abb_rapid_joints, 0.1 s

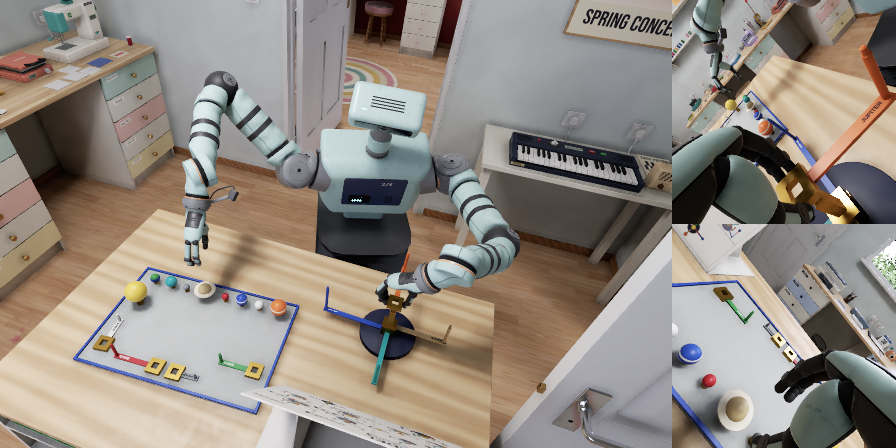R joints 56 147 -53 127 125 -39 33, 404 -463 132, 0 0 -100, 98 -20 0, 43, tips 13 11 105, 20 67 105, 5 68 105. L joints 98 34 -43 71 146 -115 -12, 552 4 139, 0 0 -100, 36 93 0, 29, tips 14 -18 104, 20 -59 105, 6 -59 105. Torso joints 134. Base. Camera 1118 -205 888, -74 7 -67, 4 100 7
T_ROB_R: MoveAbsJ [56.2,146.8,-52.6,126.6,124.8,-38.8,32.8], vmax, fine, tool0;
T_ROB_R: g_MoveTo 43.3;
T_ROB_R: Set_thumb [12.6,11.4,104.6];
T_ROB_R: Set_index [19.7,67.0,105.2];
T_ROB_R: Set_middle [5.2,67.7,104.8];
T_ROB_L: MoveAbsJ [98.4,34.2,-42.8,70.5,145.5,-115.1,-12.0], vmax, fine, tool0;
T_ROB_L: g_MoveTo 28.7;
T_ROB_L: Set_thumb [13.7,-17.9,104.4];
T_ROB_L: Set_index [20.4,-59.3,105.2];
T_ROB_L: Set_middle [6.0,-59.2,104.8];
Set_torso [134.2];
Set_base [0.0,0.0,0.0];

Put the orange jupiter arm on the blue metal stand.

T_ROB_R: MoveAbsJ [56.1,146.8,-52.5,126.6,124.8,-38.8,32.9], vmax, fine, tool0;
T_ROB_R: g_MoveTo 44.1;
T_ROB_R: Set_thumb [12.7,11.4,104.6];
T_ROB_R: Set_index [19.7,67.2,105.2];
T_ROB_L: MoveAbsJ [97.6,34.0,-42.7,70.3,145.8,-115.2,-12.7], vmax, fine, tool0;
T_ROB_L: g_MoveTo 14.0;
T_ROB_L: Set_thumb [15.8,-37.1,99.3];
T_ROB_L: Set_index [19.0,-48.6,102.4];
T_ROB_L: Set_middle [5.5,-50.7,101.9];
Set_base [0.0,0.1,0.0];
